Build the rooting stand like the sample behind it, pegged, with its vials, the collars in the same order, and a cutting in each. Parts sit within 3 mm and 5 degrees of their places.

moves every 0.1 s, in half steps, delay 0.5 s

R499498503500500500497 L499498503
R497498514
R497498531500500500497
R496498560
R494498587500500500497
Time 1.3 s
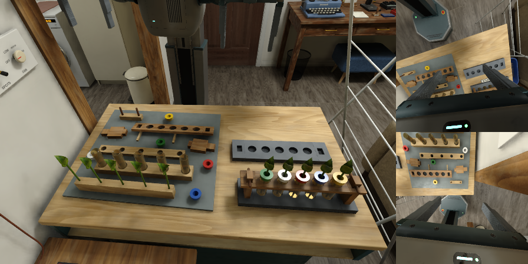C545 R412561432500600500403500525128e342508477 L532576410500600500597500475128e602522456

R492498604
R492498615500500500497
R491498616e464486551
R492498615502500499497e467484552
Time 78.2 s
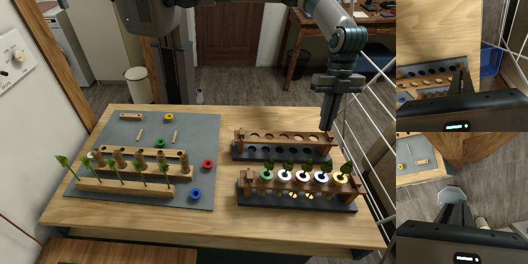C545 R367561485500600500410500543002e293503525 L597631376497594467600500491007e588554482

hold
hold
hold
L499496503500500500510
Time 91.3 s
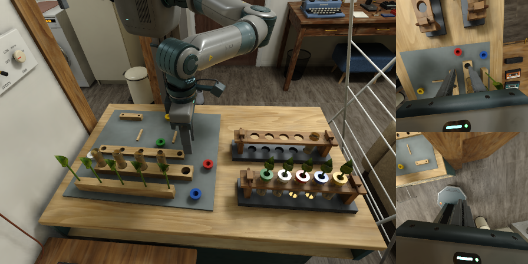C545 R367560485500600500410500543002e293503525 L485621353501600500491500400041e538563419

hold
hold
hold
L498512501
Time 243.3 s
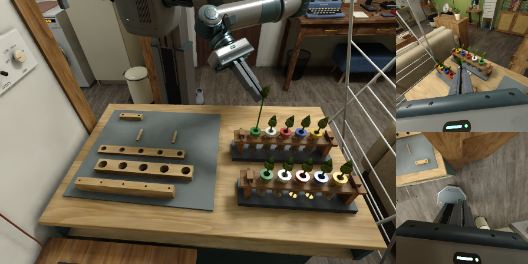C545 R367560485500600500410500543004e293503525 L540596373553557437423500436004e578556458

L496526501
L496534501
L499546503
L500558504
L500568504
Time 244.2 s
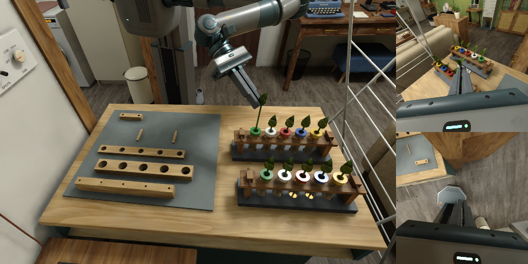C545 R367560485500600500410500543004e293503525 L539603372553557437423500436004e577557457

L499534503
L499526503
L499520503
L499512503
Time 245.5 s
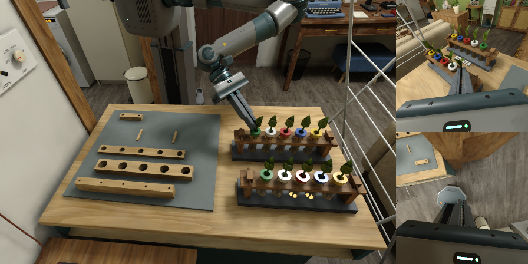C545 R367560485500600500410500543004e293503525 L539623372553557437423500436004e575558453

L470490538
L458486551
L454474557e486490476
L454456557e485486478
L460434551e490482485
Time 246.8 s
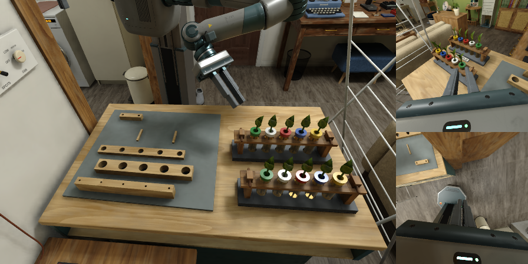C545 R367560485500600500410500543004e293502525 L527609387552557437423500436020e573555450

hold
hold
hold
hold
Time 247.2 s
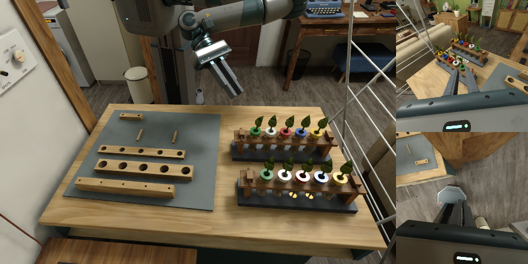C545 R367560485500600500410500543004e293502525 L526603389552557437423500436020e573554450

hold
hold
hold
hold
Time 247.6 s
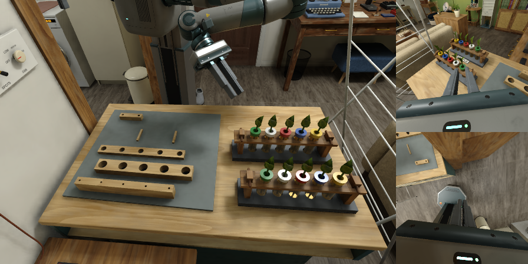C545 R367560485500600500410500543004e293502525 L526603388553557437423500436020e572554450

hold
hold
hold
hold
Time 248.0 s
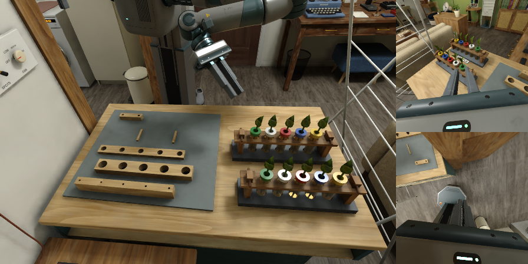C545 R367560485500600500410500543004e293502525 L526603388553557437423500436020e572554450

done
